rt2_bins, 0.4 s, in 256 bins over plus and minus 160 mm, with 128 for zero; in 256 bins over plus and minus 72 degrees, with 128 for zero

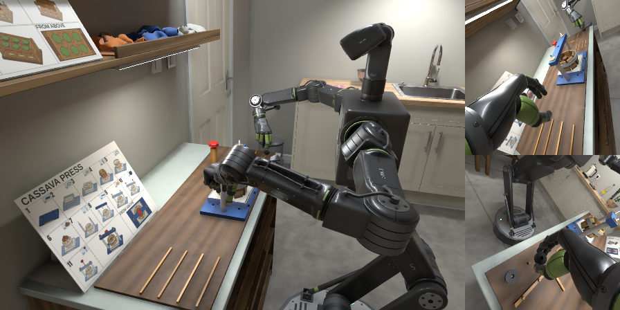R 411 -431 79, 0 1 -100, -50 87 0, 21, tips 15 27 124, 24 63 125, 7 65 125, -10 40 59, -21 41 54. L 391 332 238, 15 -21 -97, -56 79 -26, 35, tips 15 -22 124, 24 -72 125, 6 -72 125, -10 -40 66, -21 -39 60. Base. Camera 164 1076 699, 24 -88 -40, -96 -27 0

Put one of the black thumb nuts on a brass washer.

0 130 148 196 128 128 128 238 128 128 128 128 128 128 128 128 128 128 129 128 128 129 127 128 128 128 128 128 128 160 128 128 128 128 128 128 128 128 128 128 128 128 128 128 128 128 128 128
